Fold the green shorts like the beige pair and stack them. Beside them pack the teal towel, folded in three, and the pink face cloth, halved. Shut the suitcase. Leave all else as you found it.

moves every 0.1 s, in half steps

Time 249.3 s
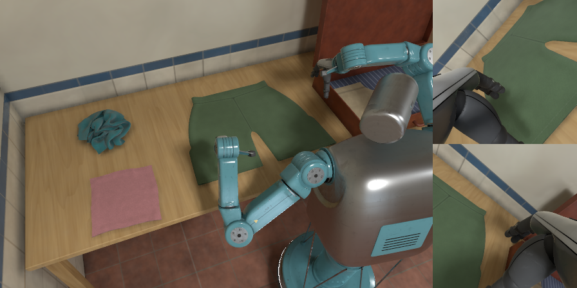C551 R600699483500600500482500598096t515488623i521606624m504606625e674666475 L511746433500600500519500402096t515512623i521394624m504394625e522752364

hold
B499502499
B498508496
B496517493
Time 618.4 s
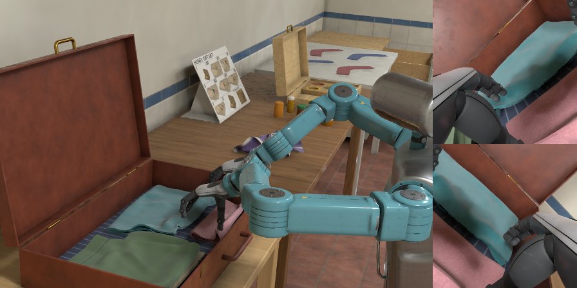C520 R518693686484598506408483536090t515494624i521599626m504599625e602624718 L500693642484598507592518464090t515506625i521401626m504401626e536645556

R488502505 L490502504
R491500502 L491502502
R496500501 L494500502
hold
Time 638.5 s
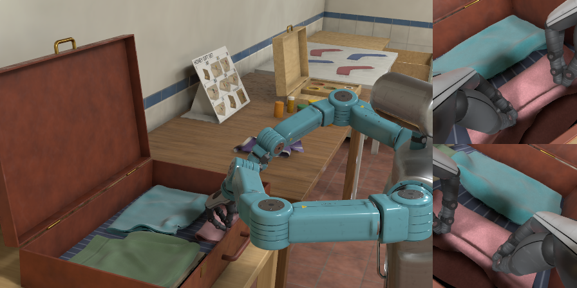C520 R525698673508593464406519529000t515542625i520550625m504547626e604630722 L517698647530593522589481458000t513456624i521452625m502449626e536650554

Rt505534482i498476488m501489493 Lt506468483
L500502500
Lt507473485
Ri497477488 Lt507474486
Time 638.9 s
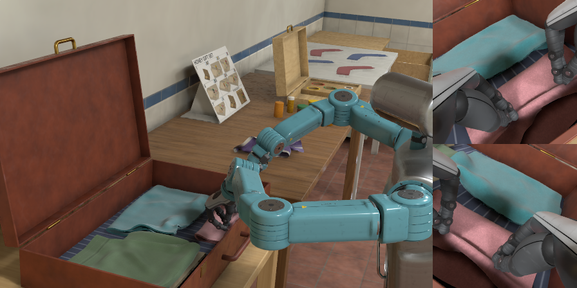C520 R525698673508593464406519529000t514545624i521549625m504546625e604630722 L517698647530593522589481458000t512450622i521455624m503451624e536650554

R500502500
L500502500
hold
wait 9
R500496500 L500496500
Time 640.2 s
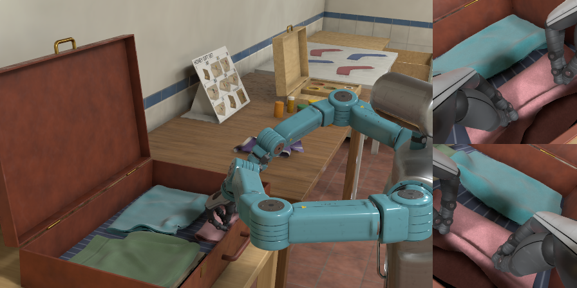C520 R525698673508593464406519529000t514545624i522549625m504546625e604630722 L517699647530593522589481458000t512450622i521454624m503451624e536650554

R500492500 L502492499
R500488500 L502488499
R500488500 L500488500
R500488500 L498488501
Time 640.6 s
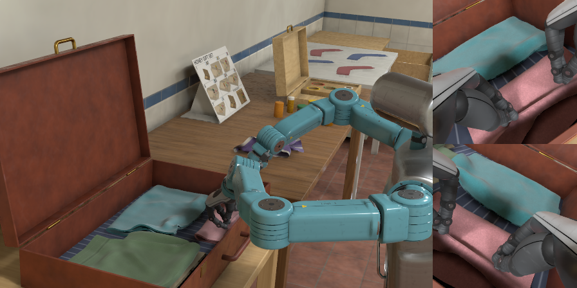C520 R525696673508593464406519529000t514545624i522549625m504546625e605629722 L517697647530593522589481458000t513450622i521454624m503451624e536650554

R500490500 L500490500
Rt501498501i499500500m500503501 L500494500
Ri500502500m500505500 L500498500
R500500500t501499500m500504500 Lt503506502i500496501m502499501
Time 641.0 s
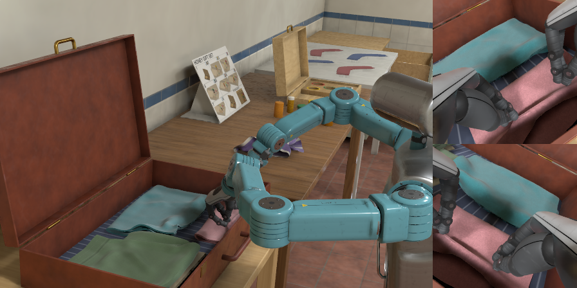C520 R525695673508593464406519529000t514542625i521551626m504548625e605628722 L517695647530593522589481458000t513450622i521454624m503451624e536649554

Rt501502499
Rt502508497i499497498m500499499 Lt504493498i499505498m502503499
Lt504485493i498513494m501506496
Rt501505499i500500499m500499500 Lt502492496i499508497m500504498
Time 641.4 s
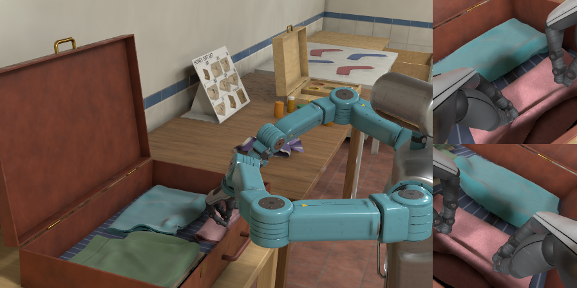C520 R525695673508593464406519529000t513541625i521549625m504550624e605628722 L517695647530593522589481458000t514450622i523452625m504450625e536649554

Rt501503499i501501500 Lt501500499i498501500m499501500
Lt500504500i498497501m499500500
Rt501502499i500502500m501500500 Lt500505501i499498501m499499501
Ri500502500
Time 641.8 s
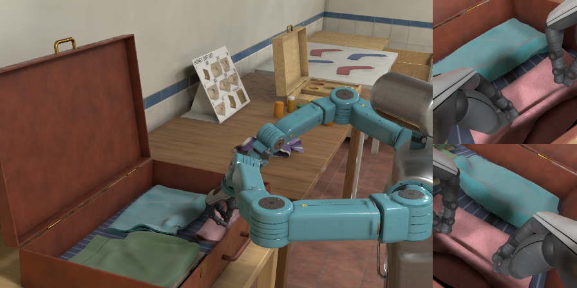C520 R525695673508593464406519529000t513540625i521548625m504549625e605628722 L517695647530593522589481458000t513452622i523451625m503450625e536649554

Rt501503499 Lt500503500i500499500
Li501499500m500499500
Rt501504499m499500500 Lt500503500
hold
Li501498501
Rt501503499 Lt499503501
Ri501502500
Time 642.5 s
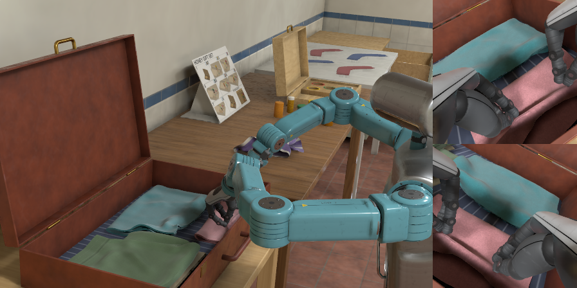C520 R525695673508593464406519529000t513540625i521548625m504550625e605628722 L517695647530593522589481458000t513453621i524450625m503450625e536649554

Lm499498501
Lt499503500
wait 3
Lt499501501
Lt500493498i499505498m501503499
Ri500503500 Lt501481492i498513494m501507496
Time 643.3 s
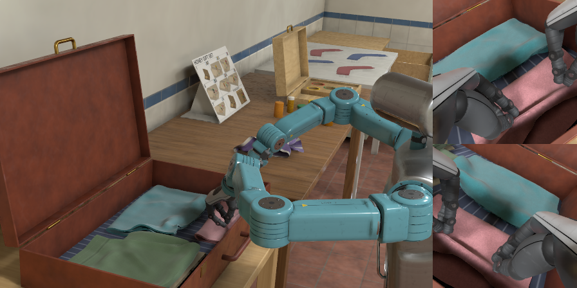C520 R525695673508593464406519529000t513540625i522548625m504550625e605628722 L517695647530593522589481458000t512454621i524450625m502448626e536649554

hold
Lt500492497i498502499m501505498
Lt499506502i500495502m501501500
Lt498510504i500493503m501499501
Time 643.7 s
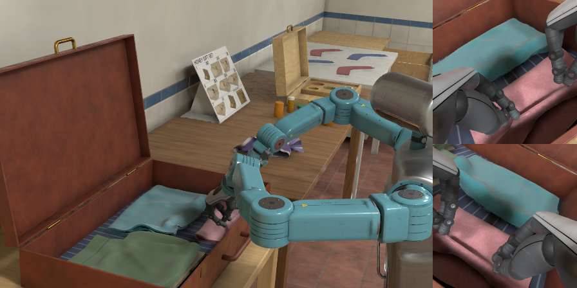C520 R525695673508593464406519529000t513540625i521549625m504550625e605628722 L517695647530593522589481458000t513446618i524455623m502450625e536649554

hold
Lm501500500
hold
Li501498501
Lt497508502
Li501498501
Lt496508502
Li501497501
hold
Lt496508502
Li502497501
Lt495508502
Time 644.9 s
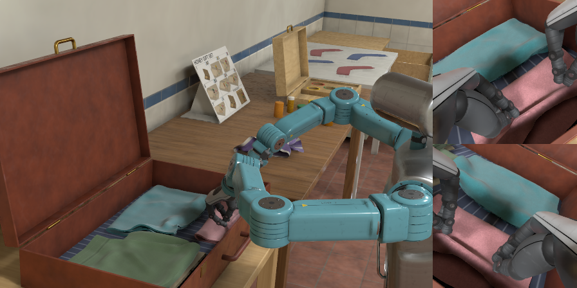C520 R525695673508593464406519529000t513540625i522549625m504550625e605628722 L517695647530593522589481458000t514449618i525451625m503450625e536649554

Ri501503500
hold
Li501497501
hold
hold
Lt495506502
hold
Lm501499500
hold
Li499501500
hold
hold
hold
hold
hold
hold
hold
hold
hold
Ri500502500
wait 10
Ri501503500
hold
R500498500 L500498500
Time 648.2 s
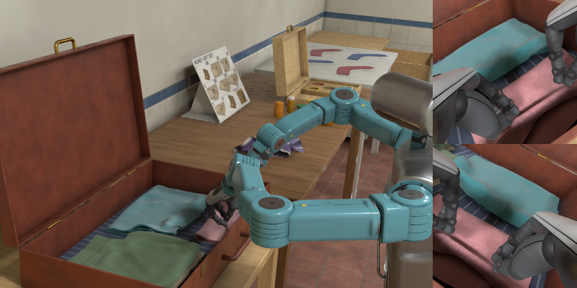C520 R525695673508593464406519529000t513540624i522549625m504550625e605628722 L517695647530593522589481458000t515451618i526448626m504451625e536649554

R500490500e503500500 L500490500e503496500
R500480500e506496500 L500480500e507496502
R502472499e509490498 L502472499e513492502
R502464499501502502500e509482495 L502466499i499501500e515486502
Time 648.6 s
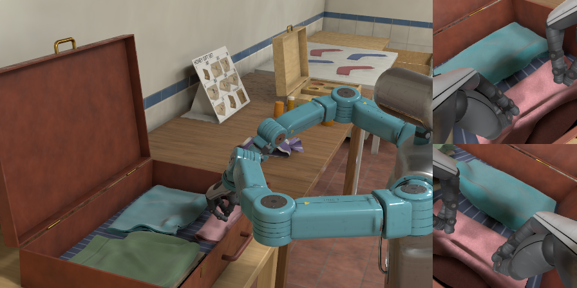C520 R526690673507593464406519529000t513540624i522549625m504550625e606627722 L517690647530593522589481458000t515451618i526448626m504451625e538648554

R500456500e510474494 L501456502501500502500e517476504
R500452500e511470491 L501450502e515472505
R500446500e511468491 L500446500e515470505
R500452500e511468491 L500454500e515468505
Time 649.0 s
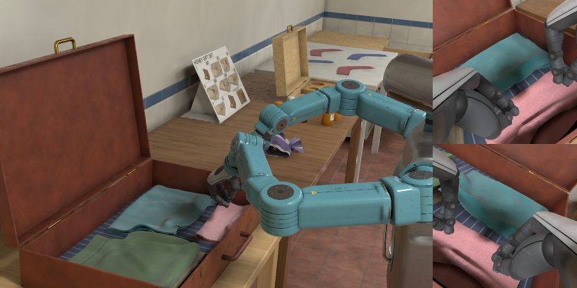C520 R526679673507593464406518530000t513540624i522549625m504550625e608621720 L517679647529593522589482458000t514451618i525449626m504451625e541642555

R500458500e509466489 L500458500e515466505
R500460500e508466491 L500460500e515466505
R500458500e508466491 L500458500e515466505
R500458500i500502500e508466491 L500458500i500501500e515466505
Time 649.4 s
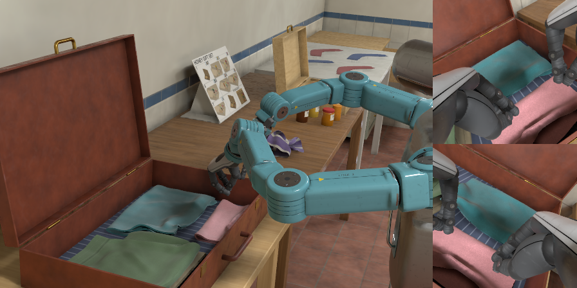C520 R526670673507593464406518530000t513540624i522549625m504550625e610614718 L517670647529593522589482458000t514451618i525449626m504451625e544635556

R502460499e506466489 L500458500e515464505
R500460500e506464489 L500460500e515464505
R500460500e506464489 L500460500e514464507
R500458500e506464489 L500458500e514464507
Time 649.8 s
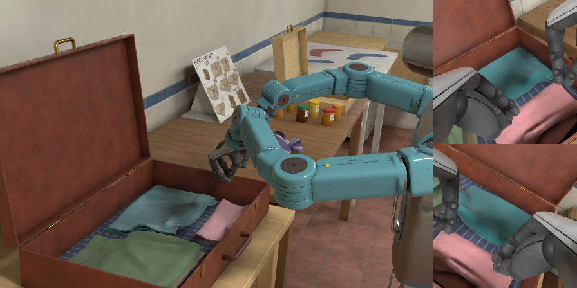C520 R526661673507593464406518530000t513540624i522549625m504550625e611606715 L517661647529593522589482458000t515451618i525449626m504451625e547627557

R500456500e506464489 L500456500m499499500e514462507
R500458500e506464489 L500458500e512460505
R500458500e505464490 L500458500e512462505
R500462500e505464490 L500462500e511466506
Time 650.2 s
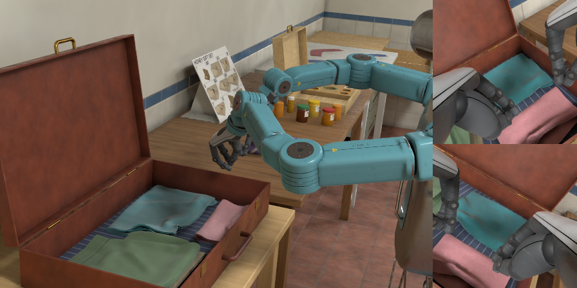C520 R526652673507593464406518530000t513540624i522549625m504550625e612598713 L517652647529593522589482458000t514451618i525449626m503451625e550618559

R498462501e505466490 L500464500e511466506
R498462501i500503500e504466489 L500462500e511464506
R499460498e504464489 L500460500e512464508
R499458498e504462489 L500458500e512464508
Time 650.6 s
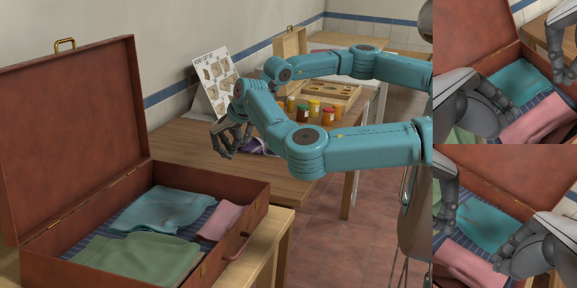C520 R526643673507593464406518530000t513540624i522549625m504550625e613591711 L517644647529593522589482458000t514451618i525449626m503451625e553611560

R500458500e505464490 L500456500e512462508
R501458502e505462490 L500458500e512462508
R500456500e505460490 L498456501e511460509
R500458500e502462490 L500458500e511464509
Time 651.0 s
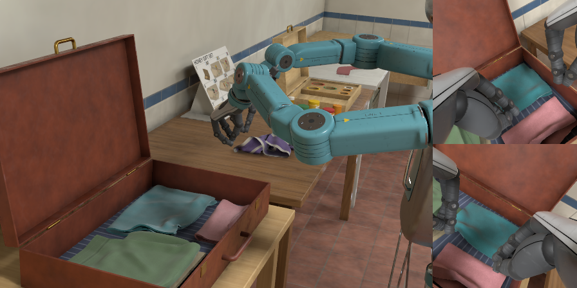C520 R526634673507593464406518530000t513540624i521549625m504550625e614582708 L517634647529593522589482458000t514451618i525449626m503451625e555603562

R498462501e502466490 L500462500m501499501e511468509
R498468501e502468490 L500468500m501499500e512470508
R500476500499500498500i501503500e501474492 L498476501e511476509
R500484500t500502499 L500484500e507488508
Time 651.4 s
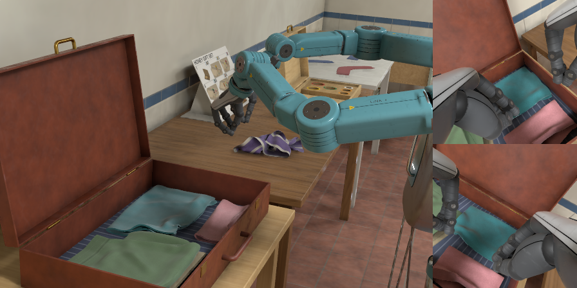C520 R526628673507593464406519530000t513540624i522549625m504550625e614576706 L517628647529593522589482458000t514451618i525449626m504451625e558596563

L499496498499500498500e505502506
hold
Rt501503499i500502500
Rt501504499i500502500
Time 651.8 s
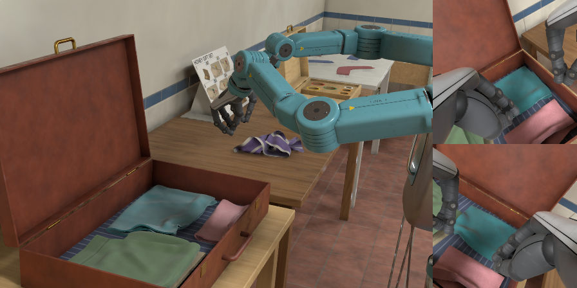C520 R525628673508593464407519530000t513540624i522549625m504550625e614575706 L517628647530593521589481458000t514451618i525449626m504451625e558597564

hold
hold
hold
Rt501503499
hold
hold
hold
hold
hold
hold
Ri501502500
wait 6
Li499502499
hold
hold
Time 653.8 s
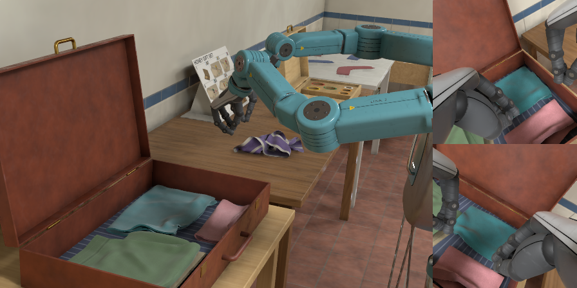C520 R525628673507593464407519530000t513540624i522548625m504550625e614575706 L517628647530593521589481458000t514451618i525449626m504451625e558597564

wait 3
Lt495511503i500498501m500498501
Lt495515502i500501500m500499501
Li499502500
Lt496508500i498503499m500501500
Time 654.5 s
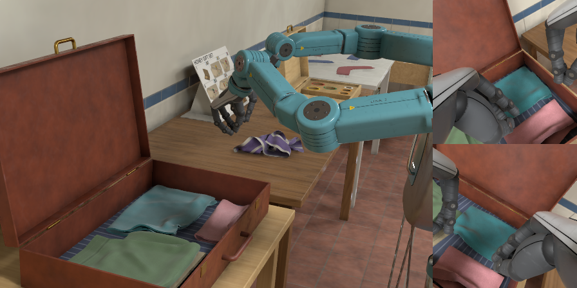C520 R525628673507593464407519530000t513540624i522548625m504550625e614575706 L517628647530593522589481458000t511463620i525449626m504449626e558597564

Lt501489496i497510496m500505497
Lt504476490i497516492m501509495
Lt505474489i497515492m501509495
Lt504483493i500509495m501507496
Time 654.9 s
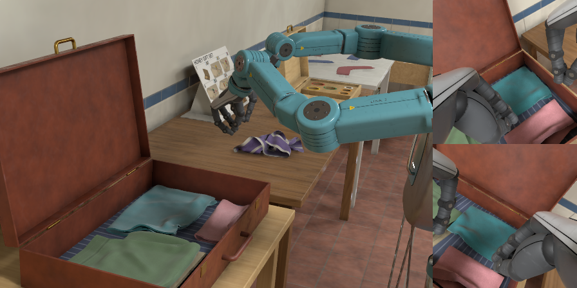C520 R525628673507593464407519530000t513540624i522548625m504550625e614575706 L517628647530593521589481458000t509457618i519459622m504451625e558597564

Lt503492497i503502499m500505497
Lt503499500i504497502m500503499
Lt502507502i504492503m501500500
Lt501508502i501491503m501499500
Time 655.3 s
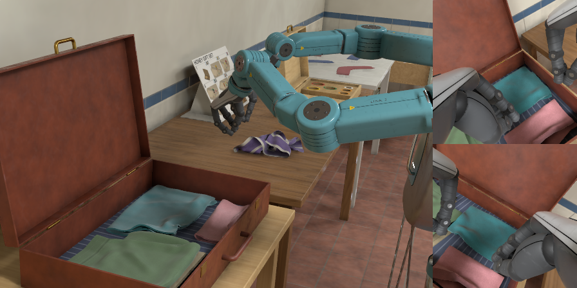C520 R525628673507593464407519530000t513540624i522548625m504550625e614575706 L517628647530593521589481458000t510457619i523458623m503450625e558597564

Li500494502
Lt502495499i499502499m500503498
Lt503481494i498512495m500507497
Lt505473489i497518491m501510495
